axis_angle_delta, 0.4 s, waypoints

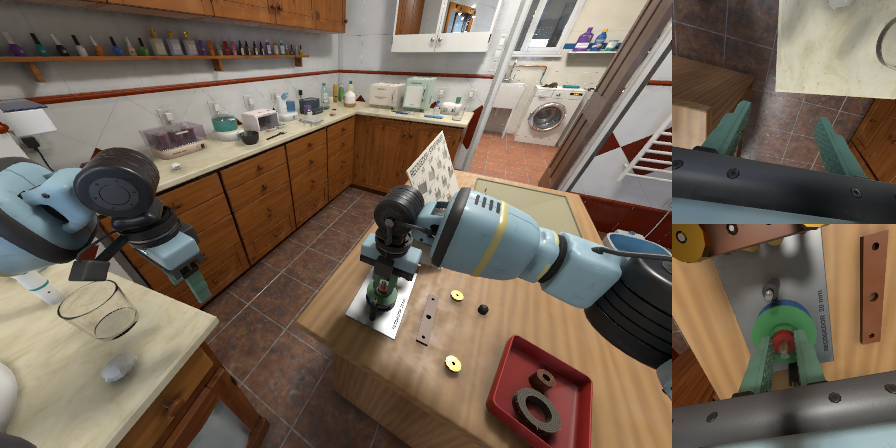R 551 -46 64, 0 0 -100, -35 -93 0, 23. L 427 317 151, 1 0 -100, 36 93 0, 69. Base. Head 9 37. Camera 212 13 488, 79 12 -60, 15 -99 0

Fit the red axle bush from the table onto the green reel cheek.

right position: 0.0 0.0 0.1; rotation: -0.84 0.25 -0.49 0.1; gripper: 3.6
left position: 0.0 0.0 0.0
base: 0.0 0.0 0.0
